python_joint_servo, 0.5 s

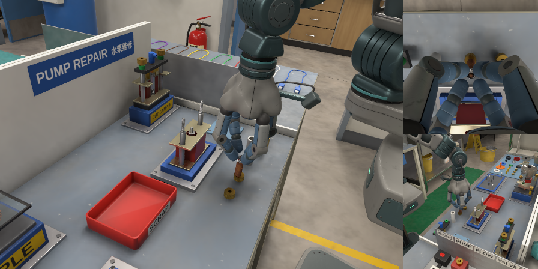R joints 5 -63 9 123 0 48 2, 389 253 73, 0 0 -100, 54 84 0, 15, tips 0 -16 157, 17 0 157, 0 17 157, -18 0 157. Torso joints 536. Camera 186 699 408, 47 -70 -54, -80 -60 7
arm.servo_j([0.088, -1.107, 0.162, 2.147, -0.005, 0.833, 0.028])
arm.gripper.move(0.015)
arm.move_thumb(0.000, -0.016, 0.157)
arm.move_index(0.017, 0.000, 0.157)
arm.move_middle(0.000, 0.017, 0.157)
arm.move_ring(-0.018, 0.000, 0.157)
torso.move(0.536)

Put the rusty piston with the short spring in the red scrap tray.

arm.servo_j([0.085, -1.104, 0.142, 2.135, -0.006, 0.866, 0.027])
arm.gripper.move(0.000)
arm.move_thumb(0.000, -0.006, 0.157)
arm.move_index(0.007, 0.000, 0.157)
arm.move_middle(0.000, 0.007, 0.157)
arm.move_ring(-0.008, 0.000, 0.157)
